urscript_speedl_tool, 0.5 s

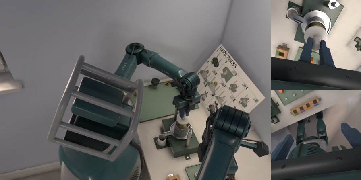R 188 639 315, 0 100 0, 6 0 -100, 110. L 214 947 746, 1 100 -1, 91 -1 41, 17. Base. Camera 1151, -1 73 69, 100 1 0

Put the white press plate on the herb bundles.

speedl(in_tool([0.000, 0.000, 0.000, 0.00, 0.00, 0.00]), a=5) # right
rq_move(0) # right
speedl(in_tool([-0.001, 0.001, 0.038, 0.00, 0.00, 0.00]), a=5) # left
rq_move(238) # left
set_base([0.000, 0.000, 0.000])
